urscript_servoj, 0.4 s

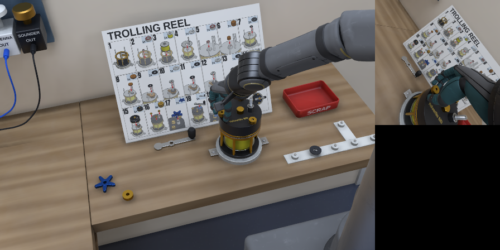R joints 36 26 59 120 -71 23 61, 486 137 960, -2 -1 -100, 97 24 -2, 21, tips 12 23 104, 20 57 105, 6 56 105. Torso joints 577. Base. Camera -220 350 1658, 70 -13 -70, -23 -97 -6
servoj([0.6318, 0.4542, 1.0320, 2.0861, -1.2334, 0.3955, 1.0581])
rq_move(188)
set_thumb([0.012, 0.023, 0.104])
set_index([0.020, 0.057, 0.105])
set_middle([0.006, 0.056, 0.105])
set_torso([0.577])
set_base([0.000, 0.000, 0.0000])

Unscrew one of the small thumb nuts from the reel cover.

servoj([0.1245, 0.5533, 0.7833, 1.8355, -1.1959, 1.1277, 2.0335])
rq_move(186)
set_thumb([0.013, 0.023, 0.104])
set_middle([0.005, 0.057, 0.105])
set_torso([0.578])
